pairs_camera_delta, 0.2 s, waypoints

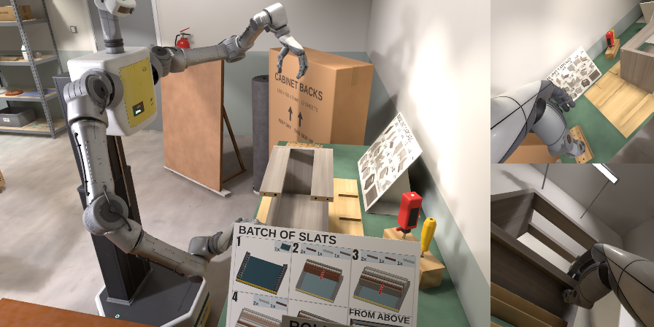R 61 227 1089, 97 19 -14, 9 -85 -52, 21, tips 16 33 134, 25 70 135, 7 70 135, -11 68 132. L 182 -376 1438, -14 86 48, -91 -30 28, 67, tips 12 -9 134, 25 -93 135, 7 -93 136, -12 -93 132. Base. Camera 1509, -3 -89 -45

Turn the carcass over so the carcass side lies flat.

R: position x=+0 y=+0 z=+0 grip=-7 thumb thumb_x=+1 thumb_y=+5 thumb_z=+0 index index_x=+0 index_y=-4 index_z=+0 middle middle_x=+0 middle_y=-4 middle_z=+0 ring ring_x=+0 ring_y=+0 ring_z=+0 | L: position x=+0 y=+0 z=+0 thumb thumb_x=+0 thumb_y=+1 thumb_z=+0 index index_x=+1 index_y=+1 index_z=+0 middle middle_x=+0 middle_y=+0 middle_z=+0 ring ring_x=+0 ring_y=+0 ring_z=+0 | base forward=+0 left=+0 turn_left=+0.0
